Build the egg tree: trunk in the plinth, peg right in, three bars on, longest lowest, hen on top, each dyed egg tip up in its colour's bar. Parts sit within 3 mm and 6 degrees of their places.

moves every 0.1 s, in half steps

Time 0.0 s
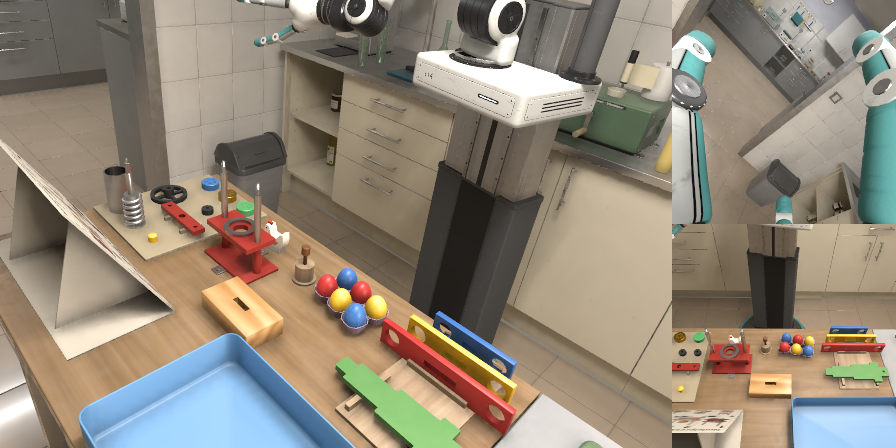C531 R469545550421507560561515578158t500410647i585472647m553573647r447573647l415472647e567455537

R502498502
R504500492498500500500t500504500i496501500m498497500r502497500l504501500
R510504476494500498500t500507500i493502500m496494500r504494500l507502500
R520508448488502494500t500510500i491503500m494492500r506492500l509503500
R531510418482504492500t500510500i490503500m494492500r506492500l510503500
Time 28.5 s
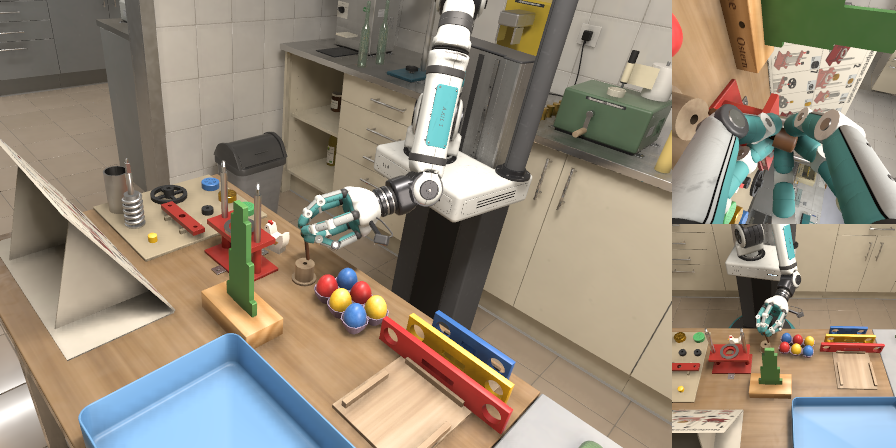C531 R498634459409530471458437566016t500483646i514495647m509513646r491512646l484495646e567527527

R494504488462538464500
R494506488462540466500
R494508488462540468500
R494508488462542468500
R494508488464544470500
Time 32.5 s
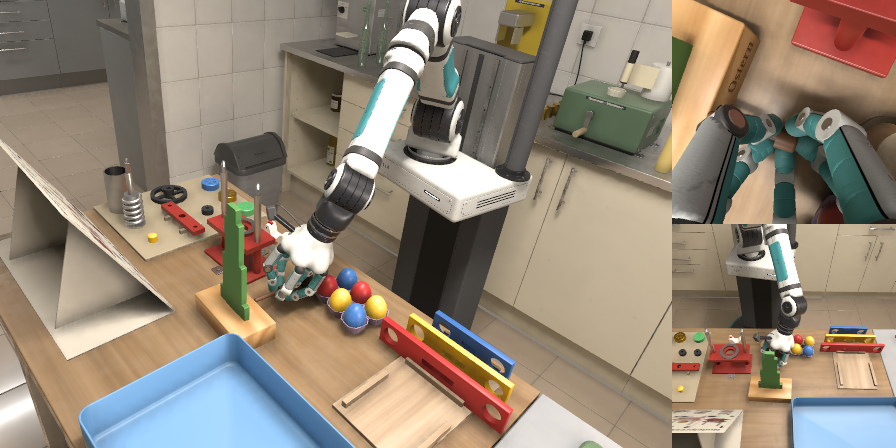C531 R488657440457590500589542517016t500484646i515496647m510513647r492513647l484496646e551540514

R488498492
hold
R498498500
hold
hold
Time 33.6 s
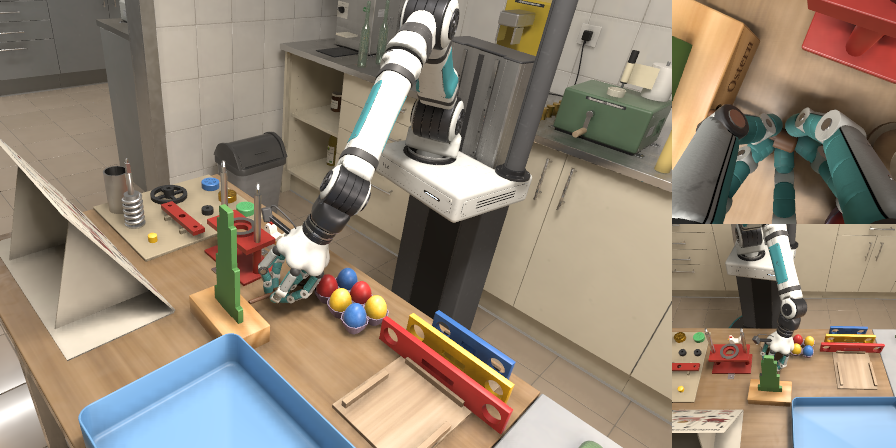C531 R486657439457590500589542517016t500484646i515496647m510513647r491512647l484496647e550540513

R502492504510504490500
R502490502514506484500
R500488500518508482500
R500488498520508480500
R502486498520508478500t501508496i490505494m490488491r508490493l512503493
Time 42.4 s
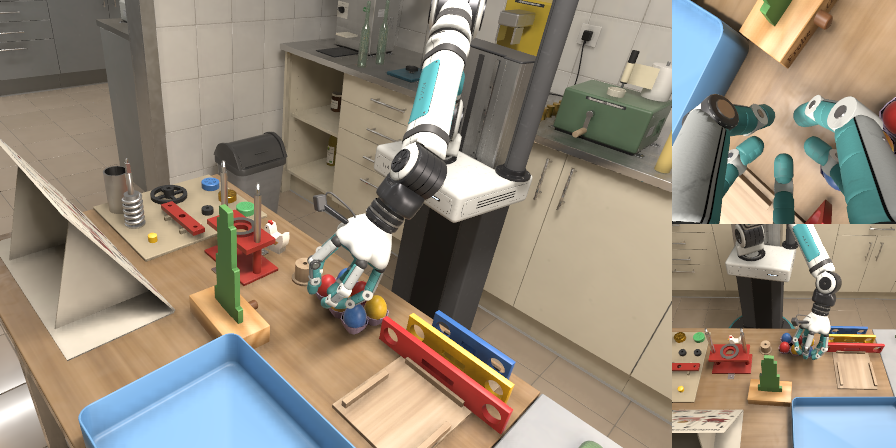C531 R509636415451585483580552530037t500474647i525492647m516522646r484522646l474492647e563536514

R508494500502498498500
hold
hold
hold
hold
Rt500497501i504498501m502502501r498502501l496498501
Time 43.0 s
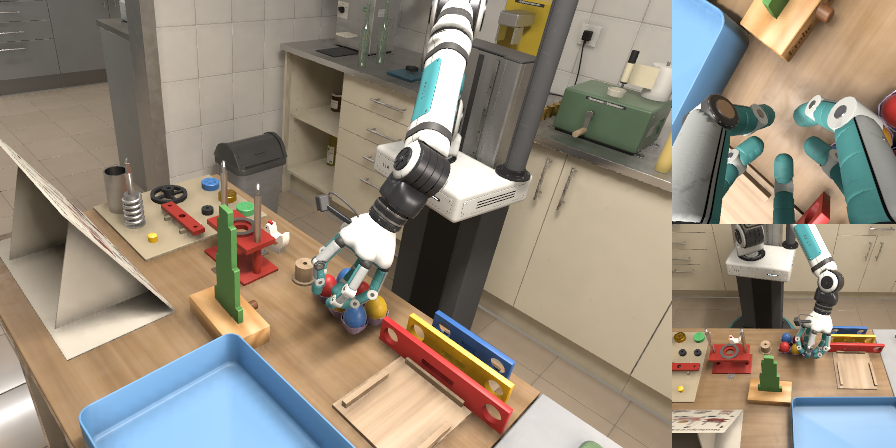C531 R510636415452586483580551531037t500474647i525492647m516522646r484522646l474492647e563536514

Rt500481505i522492506m511514505r490515505l478492505
Rt500459506i559481500m524533506r476533506l449483503
R500498502t500447501i577475485m531543501r469543501l432478491
Rt500456495i564479478m527538495r473537496l441481484
Rt500473494i537488480m517524494r483524494l463488483
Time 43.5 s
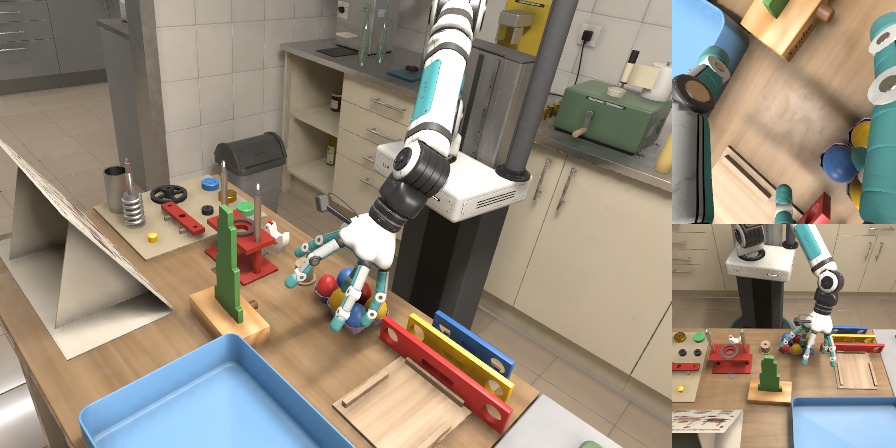C531 R510636415452586483580551531147t500417649i602467638m547566650r452566650l405469642e563536514

Rt500488496
Ri507498494m503504498l488496491
Rt500499499m501501499l491497492
R504498502t500504499m498498499r502498499
R510498498502498498500t500508500m496495500r504494500
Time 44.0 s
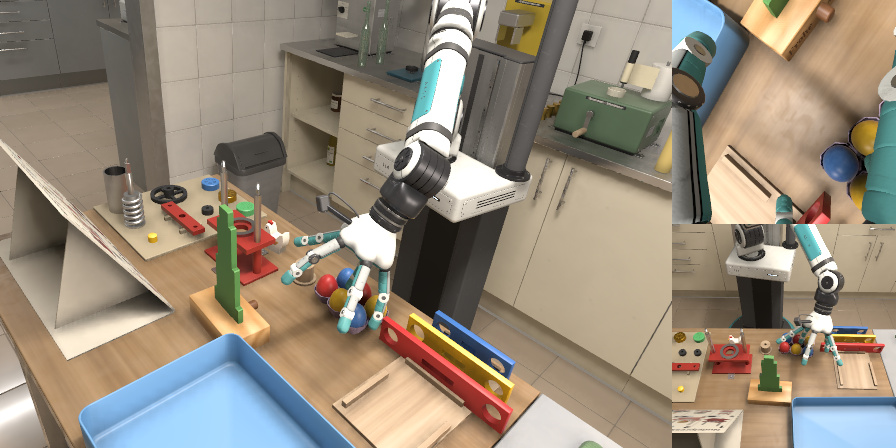C531 R511636415452586483580551531158t500412647i612464630m551571647r449571647l391464632e563536514

R520498494504496494500t500511500m495492500r505492500
R534500488506496490500t500511500m494492500r506492500
R546502484508494488500t500509500m494491500r506492500
R554500478510492486500t500506500m494491500r506492500
R558500475512490484500t500505500m494491500r506492500
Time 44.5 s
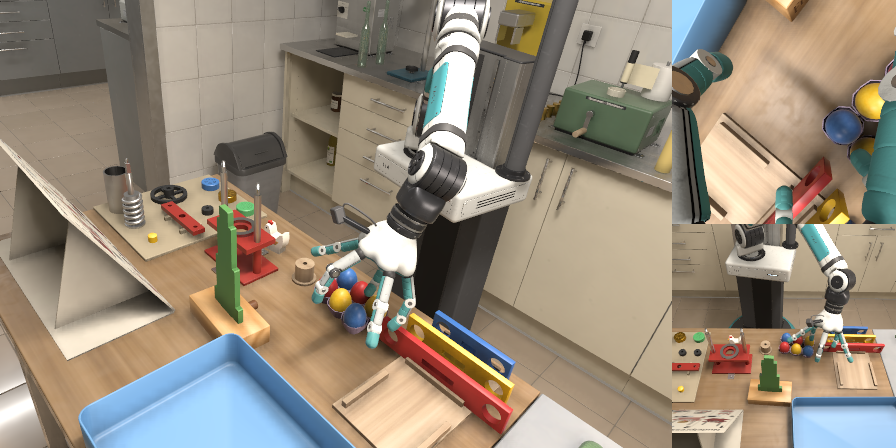C531 R522637409462592487583540539129t500427647i613463630m542558647r458559647l392465633e565538510

R560502475512488482500t500505500m494491500r506492500
R562502475510486482500t500506500m493491500r506492500
R564502475510486482500t500507500m493491500r506491500
R564502475510484482500t500508500m493491500r506491500
R564502473510484480500t500508500m493491500r506491500
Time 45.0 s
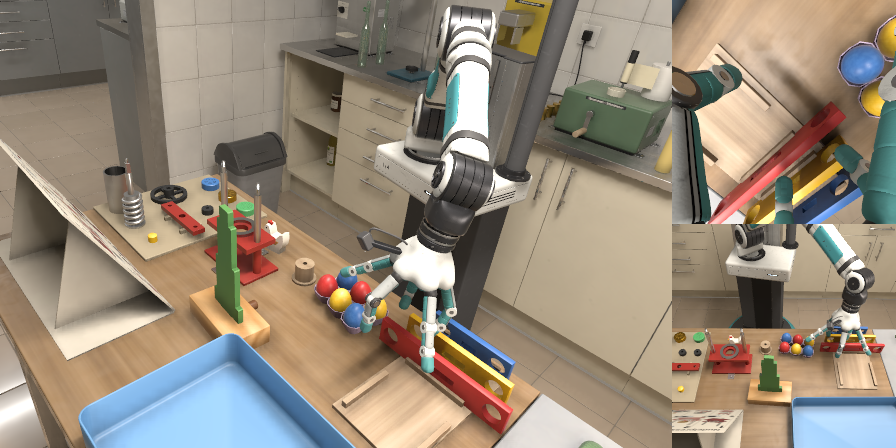C531 R539638402479598493582521553101t500437647i613463629m533545647r466546647l392465633e567544503

R562502473510484480500t500508500m493491500r507491500
R560504475508482480500t500508500m493490500r507491500
R560506477508482482500t500508500m493490500r507490500
R554508480506484482500t500509500m493490500r507490500
R542512486504488486500t500510500m493490500r507490500
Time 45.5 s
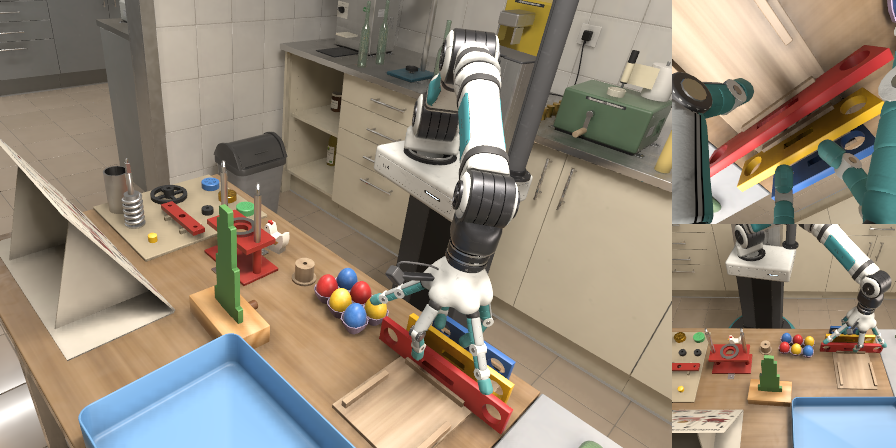C531 R555640395497600499575503566070t500449647i613463629m522531647r476533647l392465633e569553495

R528512492502492490500t500511500m493490500r507490500
R516506496502494494500t500511499m493490499r507490499
R506500500t500511499m493490499r507490499
Rt500511500m496495500r504495500
Rt500511500m497496500r503496500
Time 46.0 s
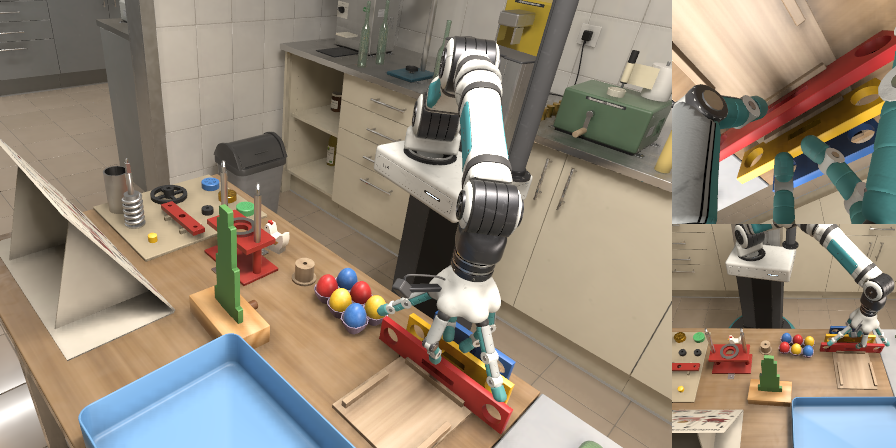C531 R558642394500600500572500569039t500466647i613463629m514519647r485521647l392465633e569556493

Rt500511500r503496500
Rt500511500
Rt500502499i499500500m498497499r503496499l496499497
Rt500501500i500500499m500499500r501499500l496499496
Rt500502500l496499496
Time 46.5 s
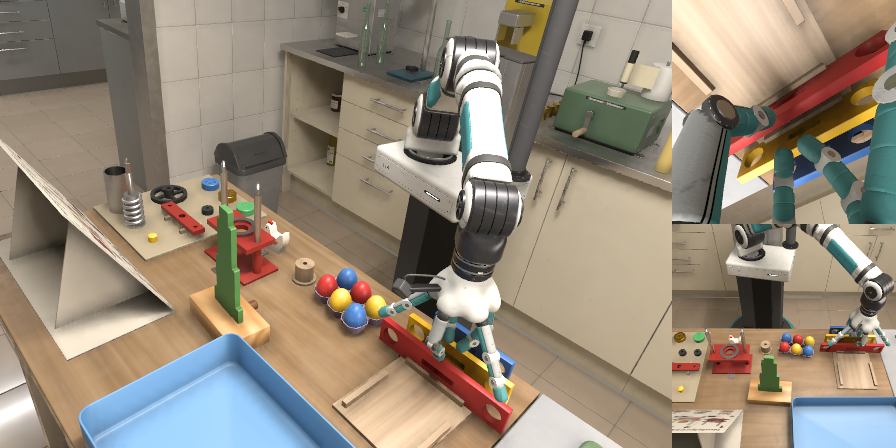C531 R558642394500600500572500569027t500475646i610464632m512516646r488516647l389464631e569556493

Rt500503499i502499498m499499499r501498499l498499498
R500500504t500508497i501500499m496495497r504494497l503501503
R500502504t500501500i504499496m500501500r500501500l499500499
R500510504500502500500
R498522504i503499498l498499498
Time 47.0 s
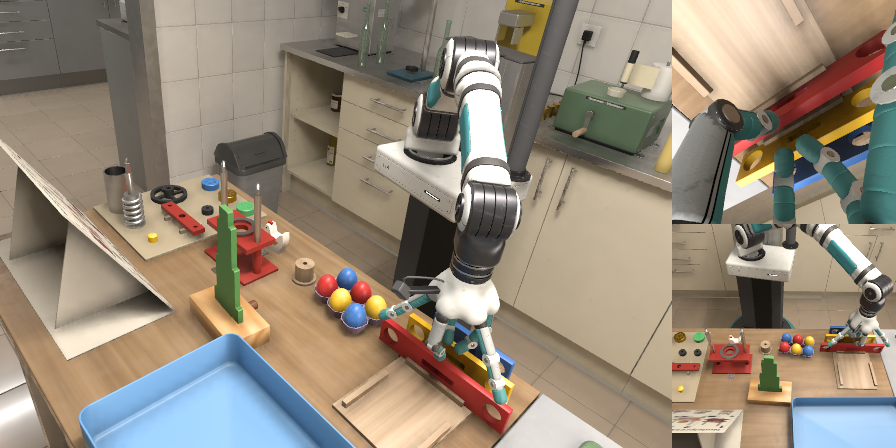C531 R558644394500600500573500568024t500479646i609465633m511516646r489516646l388464630e569556493

R498532504500502500500t500499501
R498536504i504499496
R500530504498502500500i503499497
R500518504
R500506504t500503500m499498500r502497500
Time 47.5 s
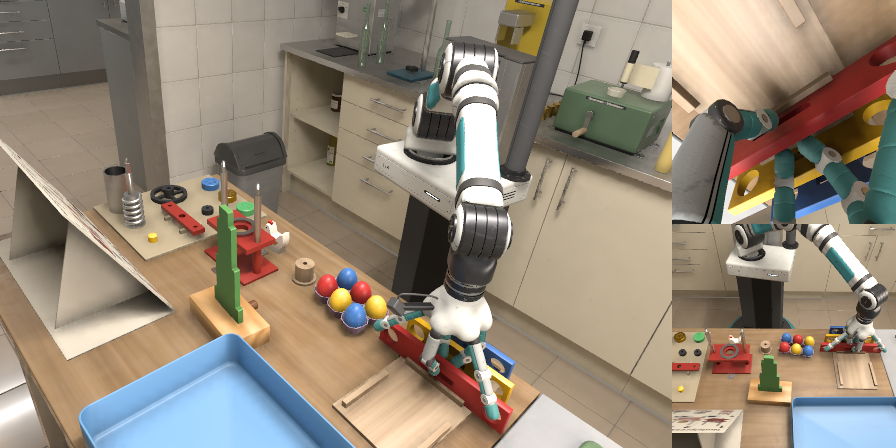C531 R557652394500600500574500567026t500479647i613464629m512517646r488517647l387463629e568558492

Rt500505500m498497500r502496500
Rt500505500m498496500r503496500
Rt500505500m497496500r503496500
Rt500505500m497496500r503496500
Rt500505500m497496500r503496500
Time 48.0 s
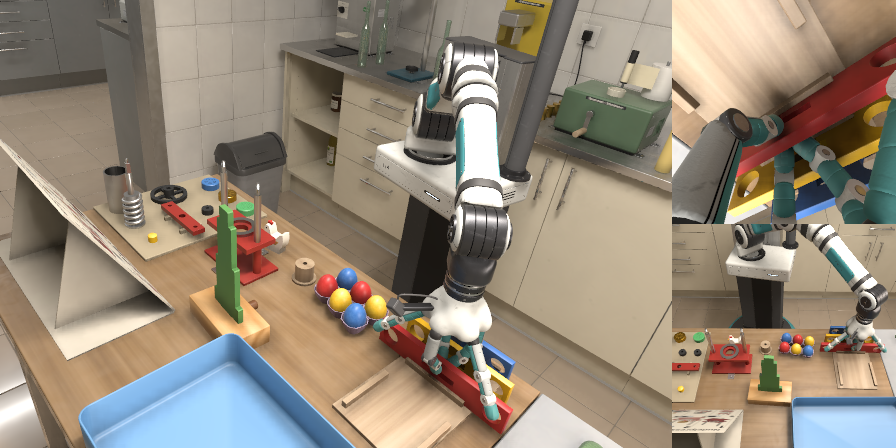C531 R557652394500600500574500567013t500486647i613464629m509512647r492512647l387463629e568558492

Rt500501500m497496500r503495500
Rt500503498m499498498r502497498
Rt500509495i496501503m496494496r504493495l503501502
Rt500515491i494502505m494491493r506490492l506502505
R500494502t500516490i494502505m493490493r507489492l506502505
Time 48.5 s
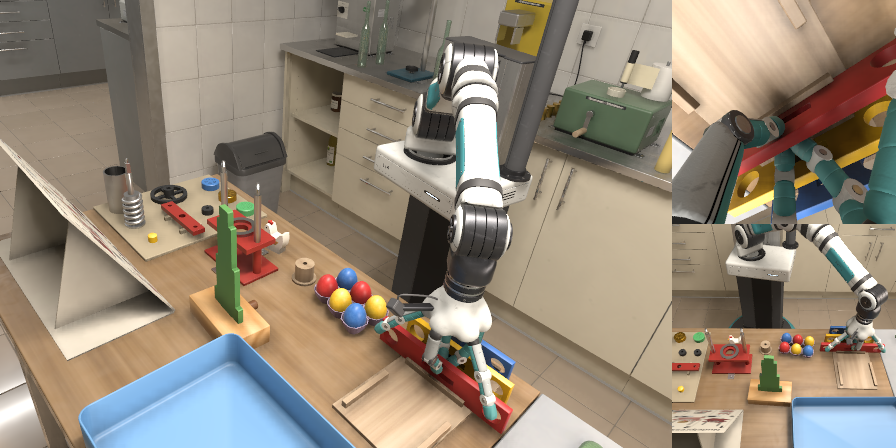C531 R557652394500600500574500567009t500487646i609465633m507511646r493510646l391464632e568558492

R502488504i494502505m493489493l506502505
R500478504t500515491i494502505l506502505
R500468504i494502504m494489493r506488492l506502505
R490456506498502506500i494502504l506502504
R476444512494506514500i494502504l506502504
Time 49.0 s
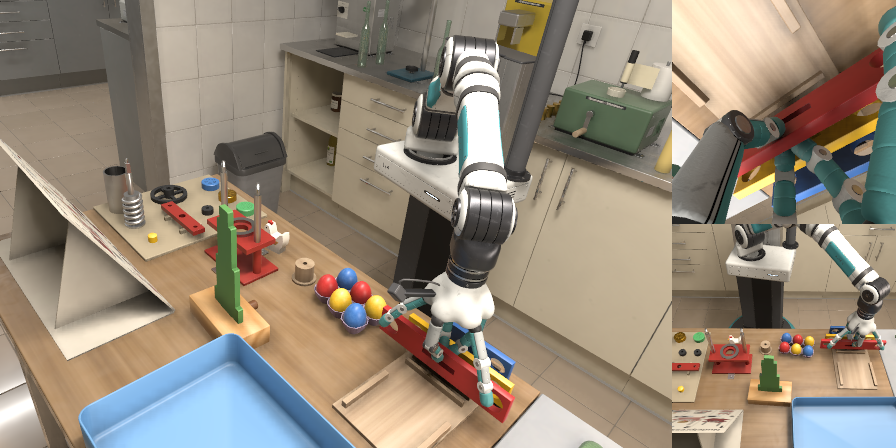C531 R556645395497600499575503567009t500488646i600468639m507510646r494510646l400467639e569556494

R456436520486508524500i493502504l506502504
R434430529480510534500i493502504l507502504
R416426535474510540500i493502504
R408426537470508544500i494502503l504502502
R404428539470506546500l504502502
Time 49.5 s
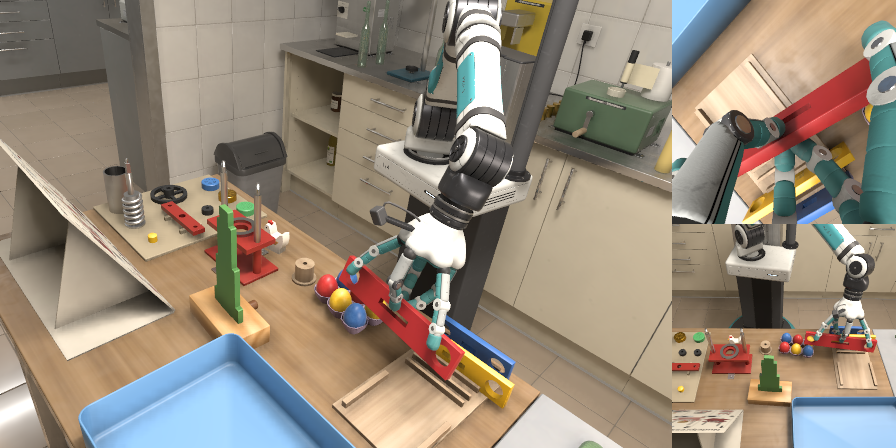C531 R535626402464591479572542556009t500488646i591471644m507510646r494510646l407470643e570538510

R404430539470502546500
R404432539470498544500
R406434539472496542500
R406436539476494540500
R410440537478492538500
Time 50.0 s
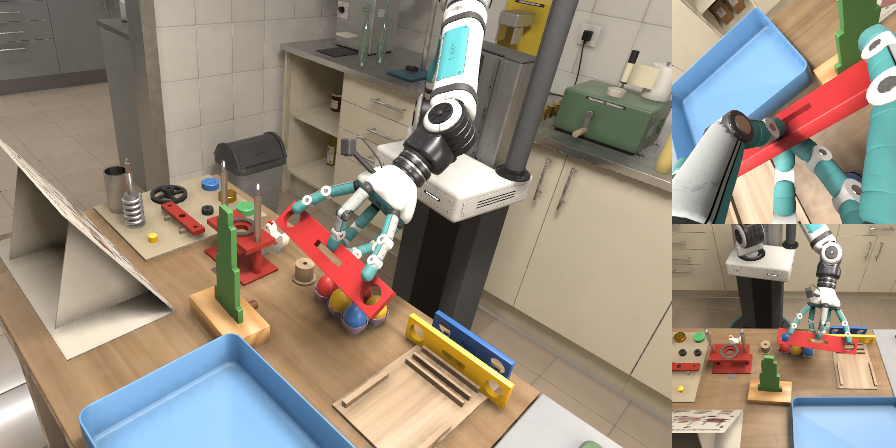C531 R508608411435563458547577543009t500488646i589471645m507510646r494510646l410471645e569527527

R412446535480492534500
R414450533482492530500m495489493r505488493l501500500
R414456531482492526500
R414460531482492522500
R416472529482494518500
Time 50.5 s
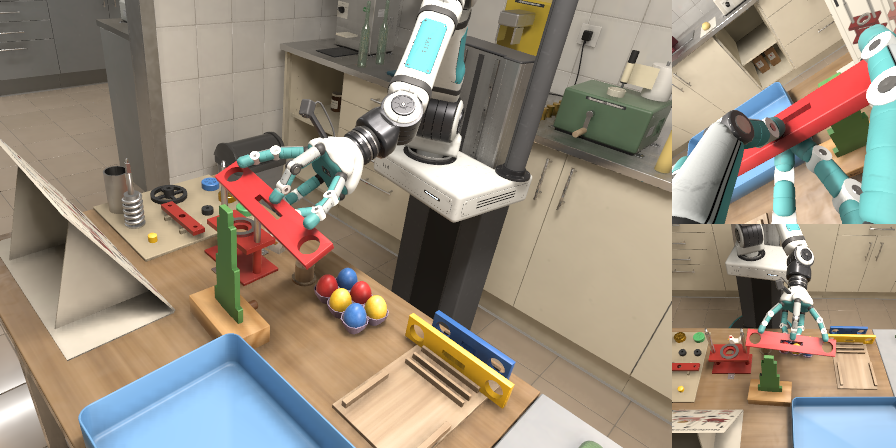C531 R485596419426538445524592531009t500488646i589471645m507510646r493510646l411471645e566523537

R416482527482496510500
R424496523484498502500
R440508521486500498500
R460512514490502496500
R480510508
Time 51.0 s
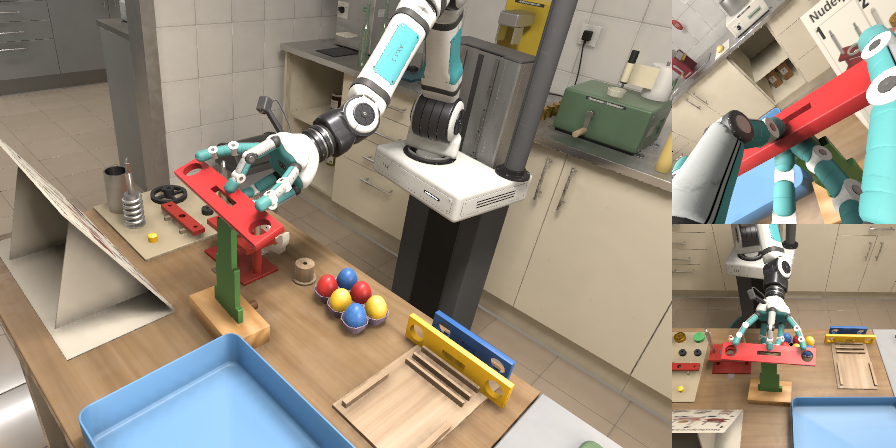C531 R469597423426532440524595521009t500488646i589471645m507510646r493510646l411471645e560524536

R492504504496500500500m496488493
hold
hold
hold
hold
R502502504498500502500
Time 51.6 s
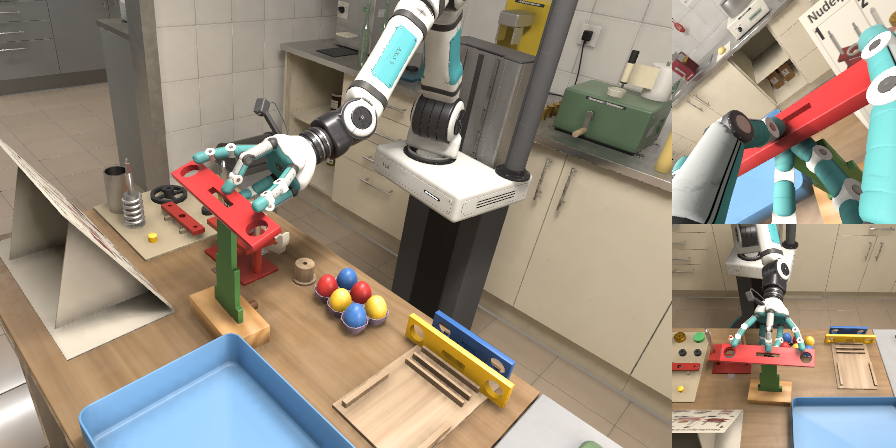C531 R468597423426530439523595519009t500488646i589471645m507510646r493510646l411471645e559525536

R502506504496500504500
R502510504496500504500r504487493
R502510502496500504500
R504506504
R506502508
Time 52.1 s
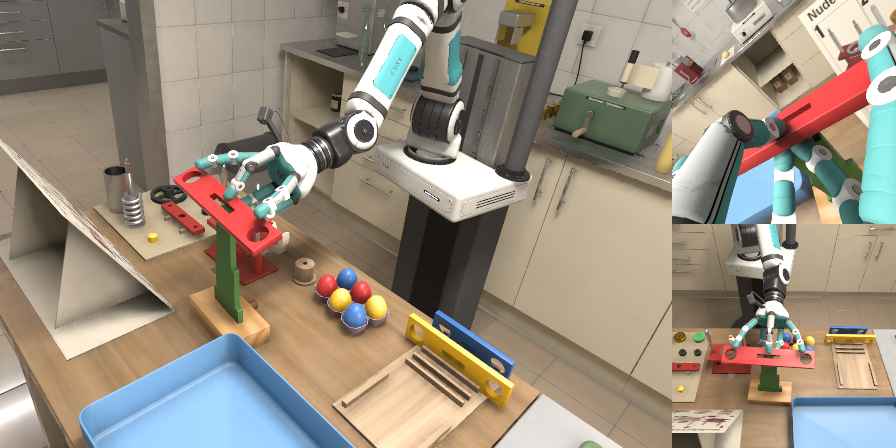C531 R469600423426527439521596517009t500487646i589471645m507510646r493510646l411471645e558526534

R506500510498500502500
R504502508494502506500
R502506506490502514500
R502510504486500518500
R502512504484500520500
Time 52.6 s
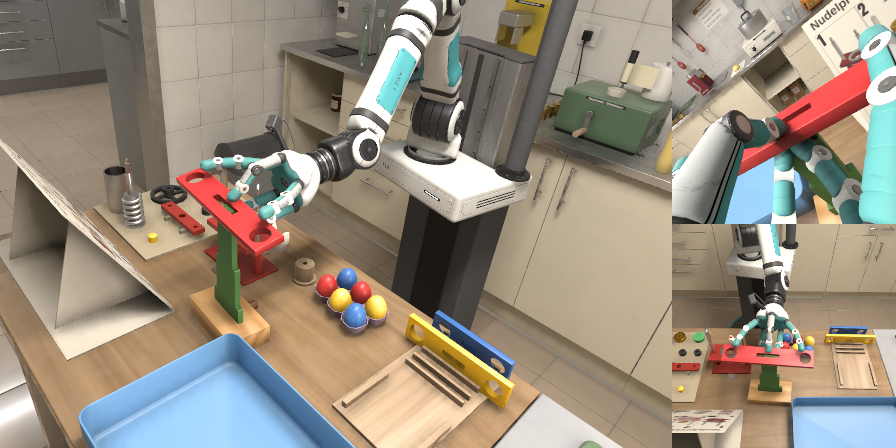C531 R470602424423514438511599509009t500487646i589471645m507510646r493510646l411471645e557527532

R500510502482500520500m497488494
R502512502484498518500
R502516502486498516500
R500524504490500510500
R500536504
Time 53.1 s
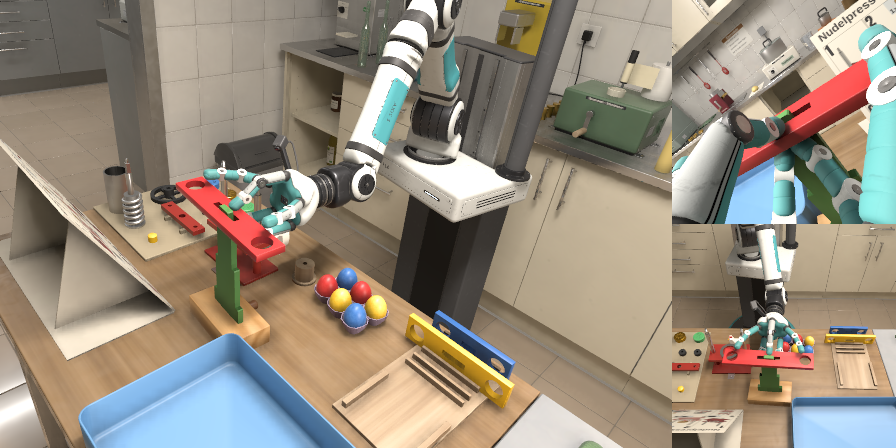C531 R470607424423497437498600498009t500487646i589471645m507510646r493510646l411471645e552532523

R500546504500500500500
R500554502502500498500
R500558502504500496500
R502558502504500496500
R502558504502500496500
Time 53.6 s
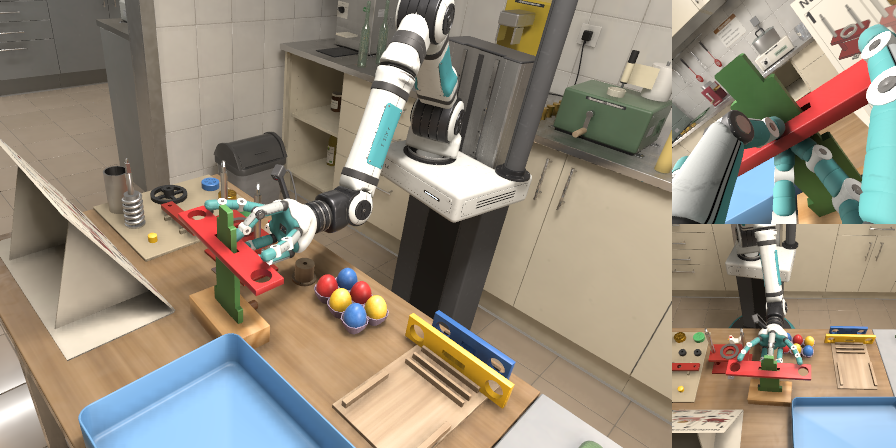C531 R470623424423500437500600500009t500487646i589471645m507510646r493510646l411471645e548539516

R500558504502500496500
R500558504504500496500
R500556502504500496500
R500556502
R500554502502500496500
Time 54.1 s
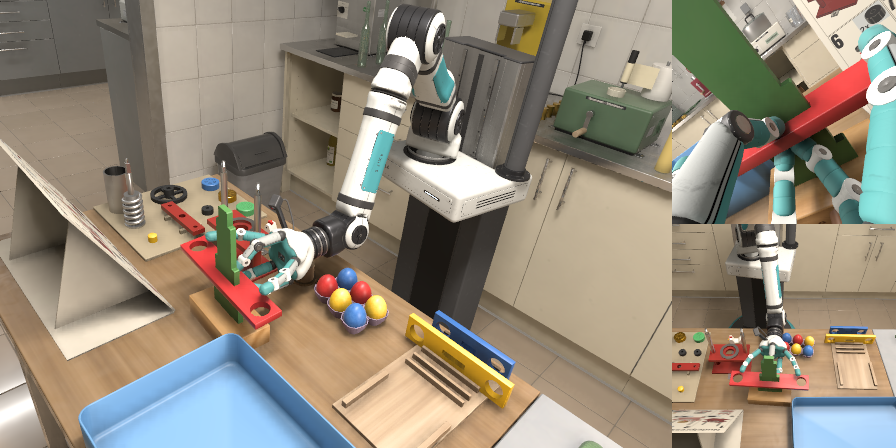C531 R470639424423505437504600503009t500487646i589471645m507510646r493510646l411471645e544547509

R500546504506500492500
R502534504508500490500
R502518504508500490500
R502510504508500492500r503487492
hold
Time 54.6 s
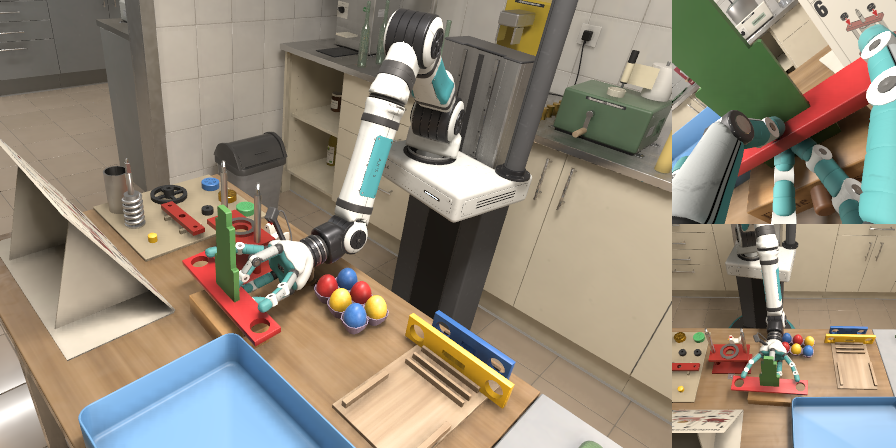C531 R470646424423514437511599509009t500487646i589471645m507510646r493510646l411471645e543549507

hold
R500500502
hold
hold
Rt500512493m497491495r503490495
Rt500504498m499497498r501496498
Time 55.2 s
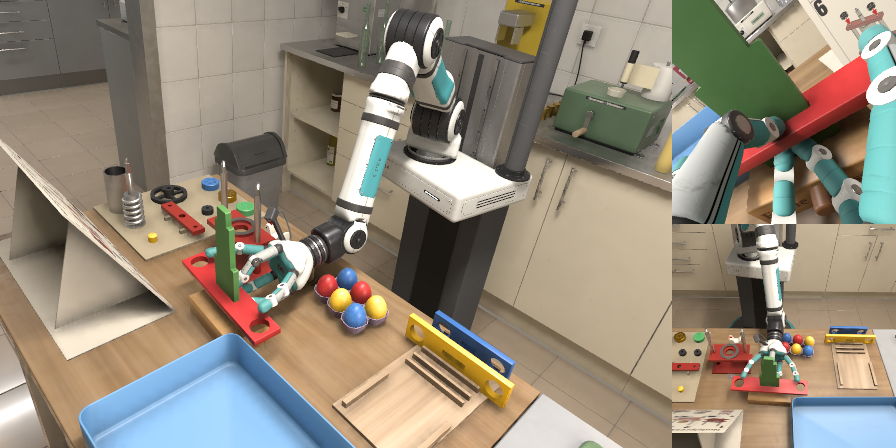C531 R470646424423514437511599509009t500487646i589471645m507510646r493510646l411471645e543549507

Rt500499500m501500500r499500500
Rm501500500r499500500
Rt500499500m501501500r499501500
hold
Rt500498499m502503499r498503499
Rt500494499i508497496m504505500r496505500l492497496
Rt500493499i513496493r496505500l487496493
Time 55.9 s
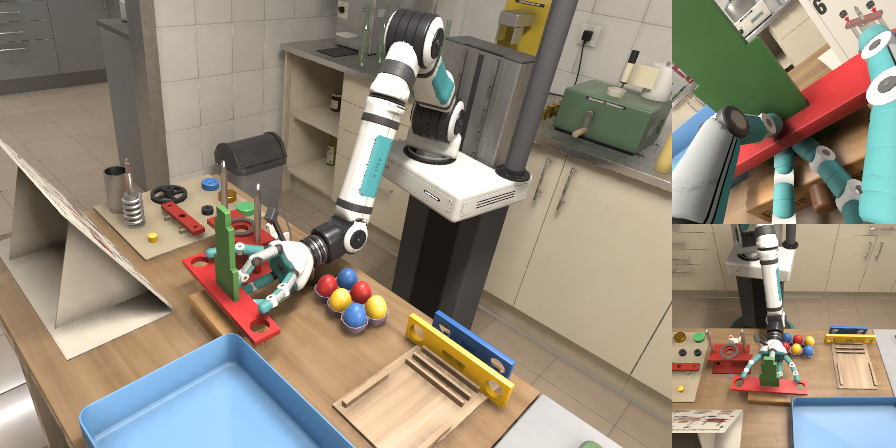C531 R470646424423515437511599510016t500483646i590471644m509512646r491513646l410471644e543549508

Rt500495500i513496492m503505501r496505501l487496492
Rt500498501i513496491m503505501r497505501l487496491
R502500506t500500501i511496491l489496491
R508500508i509497493m503505502r497505502
R516498516t500501500i506498495m502505502r498505502l494498495
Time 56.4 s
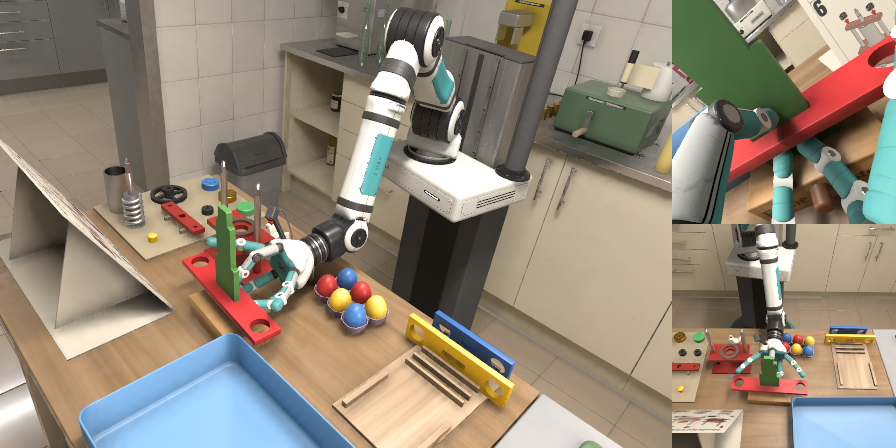C531 R470646425423515437511599510025t500478647i609464632m512516646r488516646l391464632e543548508

R524494520502500498500m502505502
R532488518508502496500r499503501
R538480510514504496500m499499500r500499500
R546478498520508492500r501498499
R554476486524510486500m498497499
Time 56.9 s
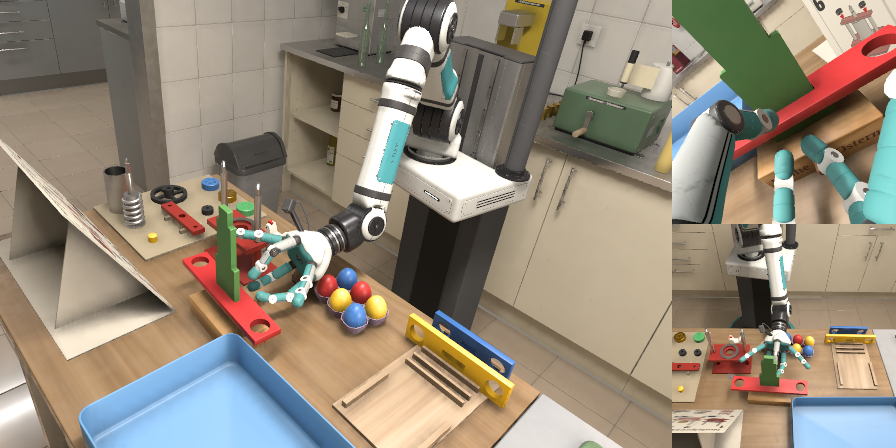C531 R478644428423522440515598517029t500479647i612463630m514519647r486519647l388463629e551541512

R566478477524510482500
R574482475522512480500
R578488475520512478500
R580490477516512476500
R580490479514512476500
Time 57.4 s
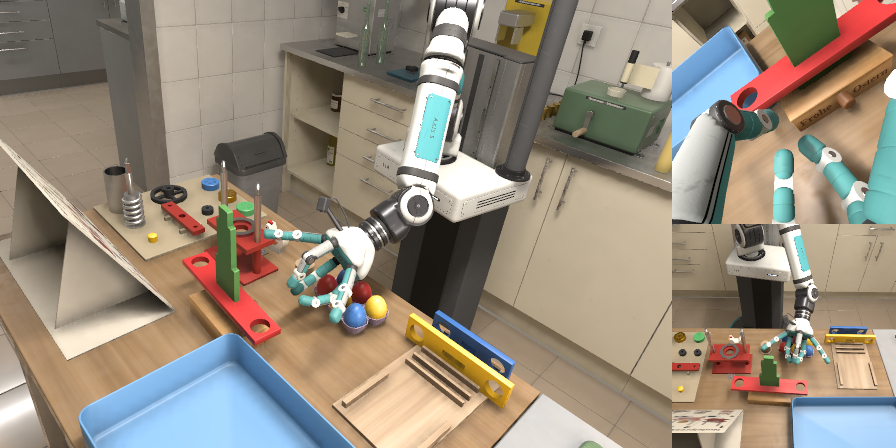C531 R499640421424548456536587533027t500479647i612463630m512517647r487518647l388463629e564535515

R578492479516510476500
R580494477516510474500
R582494477516510474500
R584494477520508472500
R588496477522508468500
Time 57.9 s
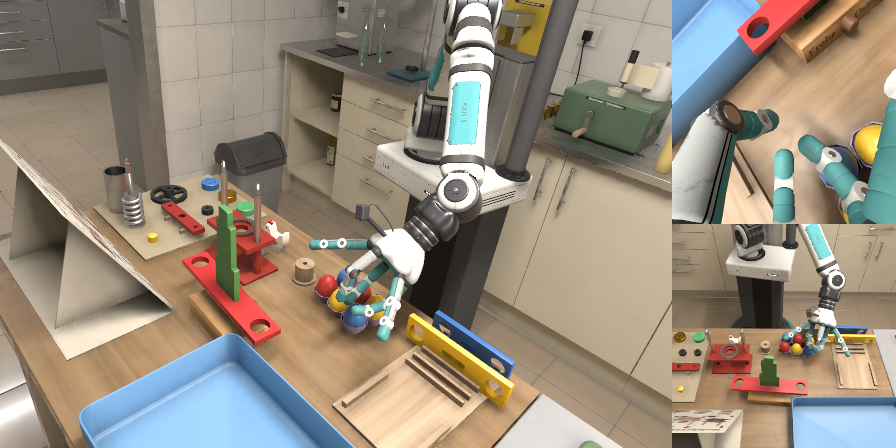C531 R521639414435570472558571541027t500479647i612463630m512517647r487518647l388463629e571535514

R594496475526504464500
R598496473530500462500
R606496471532496456500
R610498471534490452500
R608502471534484452500
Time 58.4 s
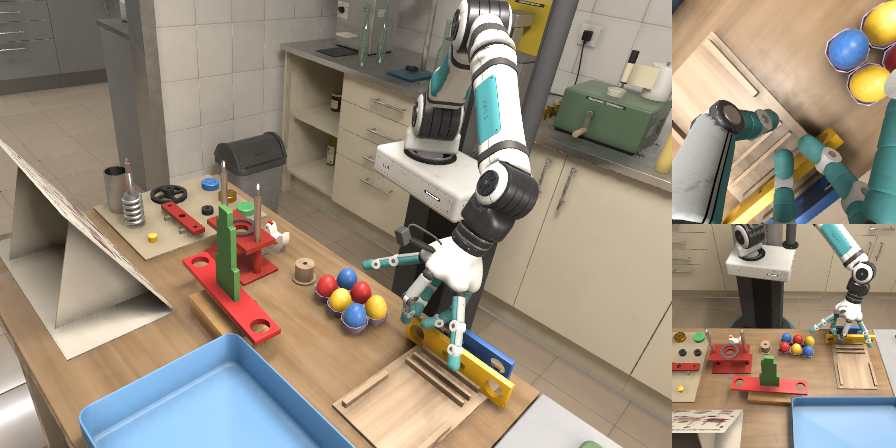C531 R549639406466594493576532556026t500479647i612463630m512517647r487518647l388463629e574542505

R596506475530480454500
R570510483522484464500
R540510492514488476500
R516506500506494488500
hold
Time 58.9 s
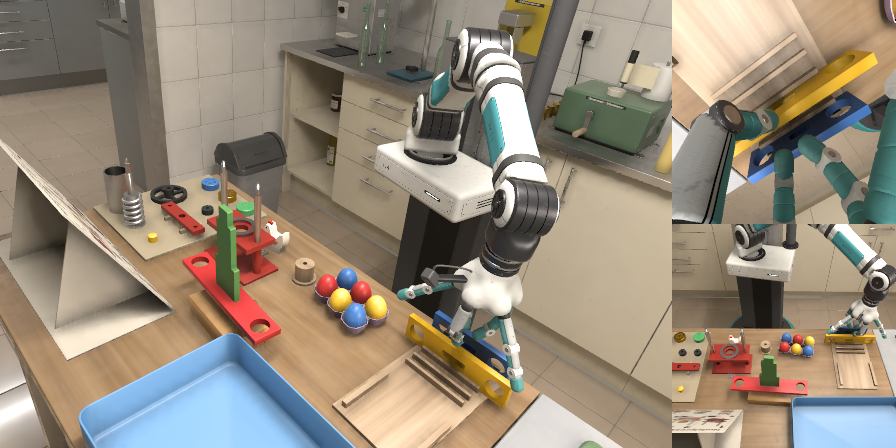C531 R566642402492599507572500569026t500479647i612463630m512517647r487518647l388463629e574552496

hold
hold
hold
hold
R500504504500502500500
R498512504
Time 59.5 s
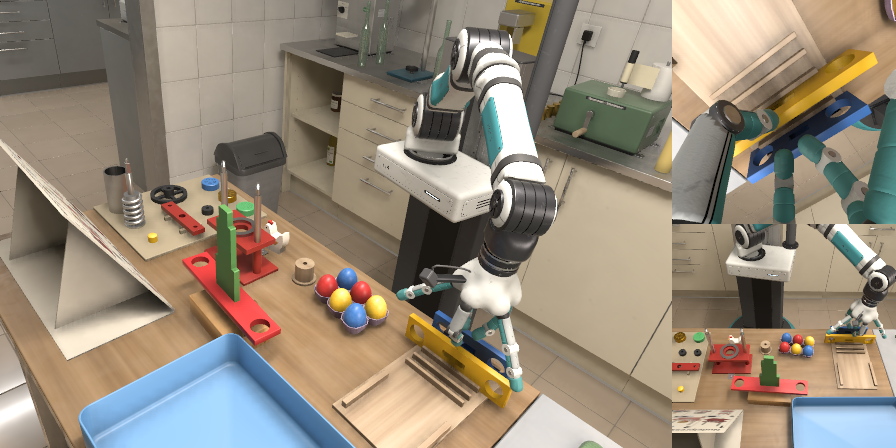C531 R566642402493599507573500569026t500479647i612463630m512517647r487518647l388463629e574552496

R498524504500502500500
R498530504500502500500
R498532504500502500500
R500526504
R500518504
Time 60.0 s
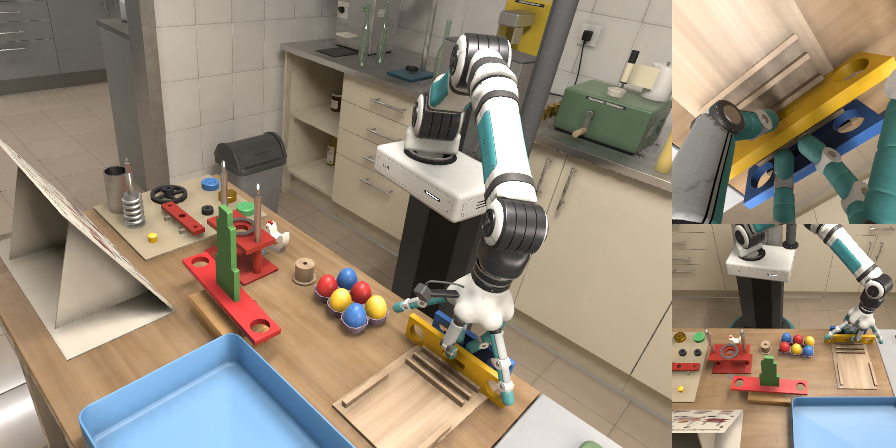C531 R566650402493599508574500568026t500479647i612463630m512517647r487518647l388463629e574554494

R500510504t500502500m499498500r501499500
Rt500505500m497496500r503496500
Rt500505500m497496500
Rt500505500m497496500r503496500
Rt500505500m497495500r503496500
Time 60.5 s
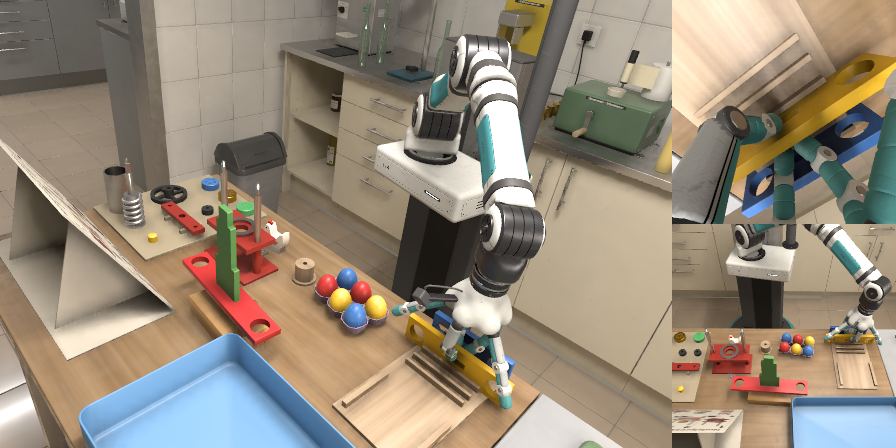C531 R565652402493599508574500568017t500484647i612463630m510513647r490514647l388463629e574555494

Rt500505500m497495500r503496500
Rm497495500r503496500
Rt500500499m500499499
Rt500507496i499500501m496494496r503495497l501500501
Rt500513492i495502505m493490493r505492494l505502505
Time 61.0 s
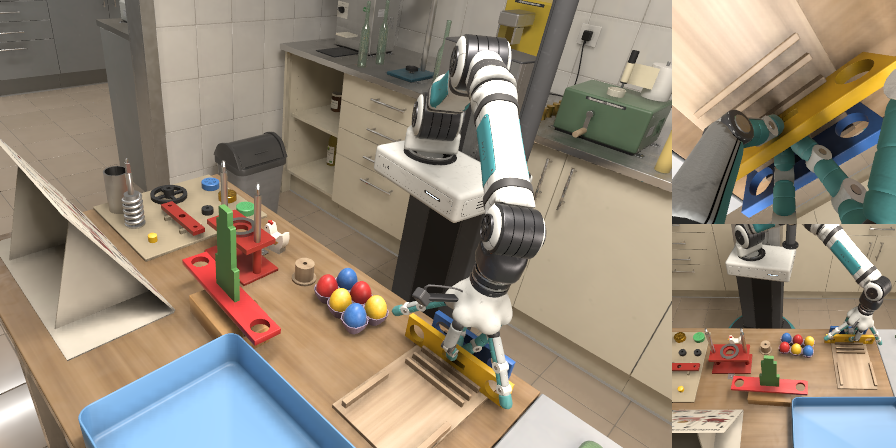C531 R566652402493599508574500568010t500486647i612463630m507511647r493511647l388463630e574555494

Rt500518489i494502505m491488491r507489491l506502505
R502492502t500517490i494502505m492488492l506502505
R502484502t500516491i494502505m493488492l506502505
R500472504i494502505l506502505
R496462506498502502500t500515491i494502505r506489493l506502505
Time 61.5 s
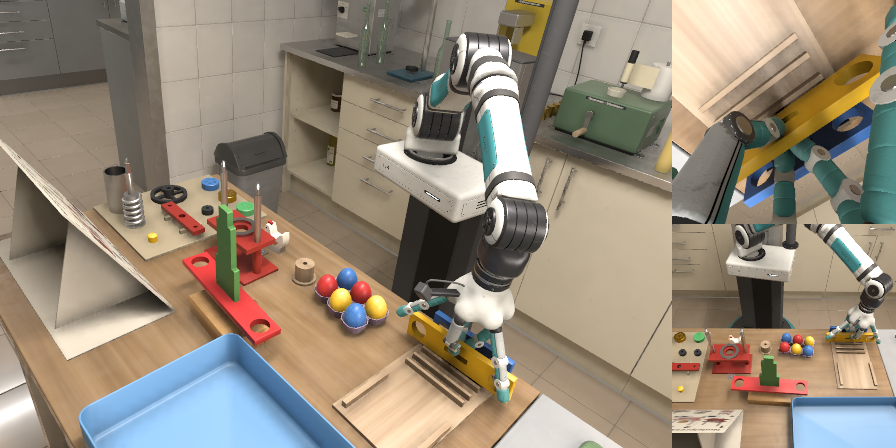C531 R566648402493599508574500568009t500488647i603466638m506510647r493510646l397466637e574554494

R480450508494504508500m494487492l506502504
R462440510490504516500
R438434517484506526500
R418432523480508534500l503501502
R406430527476508538500l504501503
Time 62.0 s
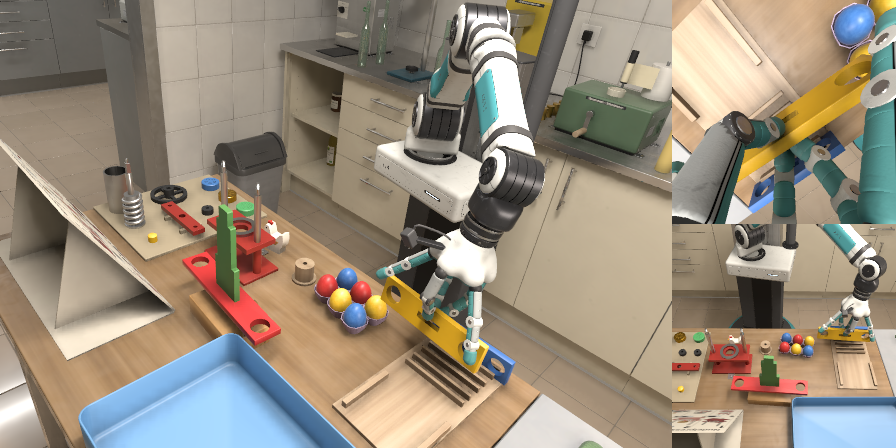C531 R552634405475597498575521563009t500488647i600468640m506510647r493510646l402468641e573543504

R400432529474508540500
R396432529472504540500m495487492l501500500
R396434527472502540500l497499498
R396436527474500540500
R396436527474498540500r505489493l500501500
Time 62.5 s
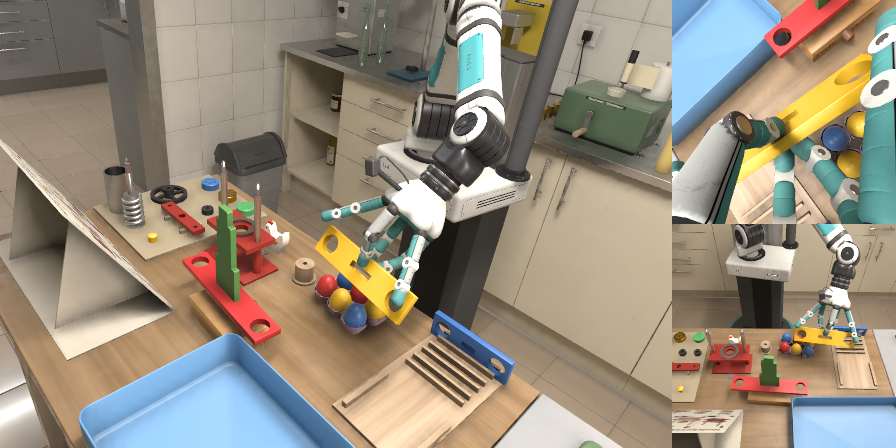C531 R524616411443579477562560550009t500488647i600468640m507510647r493510646l402468641e571530520

R394436529474496538500l500501500
R394438529476496536500
R394442529476494534500l501500500
R394446527478492534500
R396452527478494528500l503500501
